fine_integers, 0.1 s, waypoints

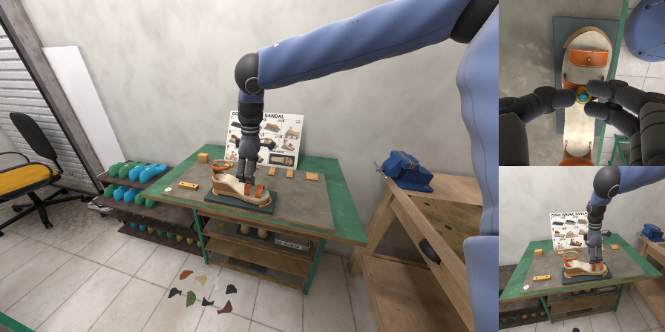R 661 -104 120, 2 1 -100, -90 43 -2, 10, tips 0 -19 158, 15 14 159, -15 14 160. Base. Head -9 30. Camera 145 -19 474, 85 -14 -50, -16 -99 0
66080,-10395,12020,-16613,26358,-26,1010,0,-1863,15825,1517,1404,15923,-1517,1391,15988,0,0,0,-1637,5185

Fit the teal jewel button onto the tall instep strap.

66041,-10379,11613,-16616,26362,-24,0,0,-752,15223,1517,499,15470,-1517,381,15435,7,10,9,-1616,5206
